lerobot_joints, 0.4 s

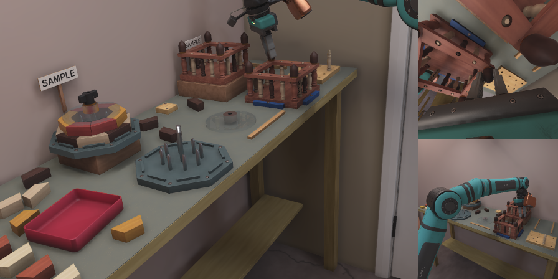R joints 1 23 69 -13 93 113, 866 -59 973, -10 -22 -97, 91 -41 0, 22. Camera -127 950 1324, 73 -55 -41, -63 -77 -9
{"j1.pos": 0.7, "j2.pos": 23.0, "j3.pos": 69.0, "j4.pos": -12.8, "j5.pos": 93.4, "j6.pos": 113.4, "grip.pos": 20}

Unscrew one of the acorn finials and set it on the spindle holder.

{"j1.pos": 0.9, "j2.pos": 17.5, "j3.pos": 76.9, "j4.pos": -12.2, "j5.pos": 78.4, "j6.pos": 60.3, "grip.pos": 0}
